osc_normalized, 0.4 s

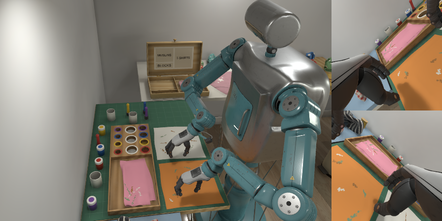R 380 11 842, 4 0 -100, 100 0 4, 50, tips 15 14 124, 21 79 125, 4 79 125. L 377 212 842, 3 0 -100, -100 0 -3, 51, tips 15 -14 125, 21 -79 126, 4 -80 126. Base. Camera 598 814 1696, -15 -80 -59, -99 15 4

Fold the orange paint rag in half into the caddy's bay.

[-0.181, 0.004, -0.239, 0.002, 0.045, 0.000, -0.05, 0.000, 0.000, 0.000, 0.000, 0.000, 0.000, 0.000, 0.000, 0.000, -0.157, -0.002, -0.232, -0.004, 0.052, 0.005, -0.06, 0.000, 0.000, 0.000, 0.000, 0.000, 0.000, 0.000, 0.000, 0.000, 0.000, 0.000, 0.000]
